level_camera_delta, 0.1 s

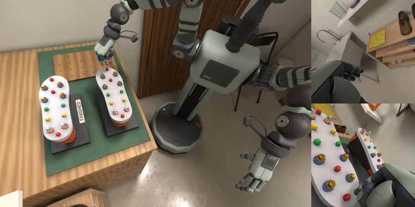R -138 516 506, 0 100 -1, -66 -1 -75, 0, tips 18 37 68, 14 40 105, 5 37 63, -9 34 56. L 350 487 77, 0 100 0, 38 0 92, 81, tips 13 10 103, 18 -89 104, 3 -89 105, -11 -90 102. Base. Camera 737, 13 84 52, 99 -15 0

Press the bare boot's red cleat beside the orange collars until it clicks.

R507498482496497502500t501500500i500500500m501500500r500500500 L500500500 B500500500
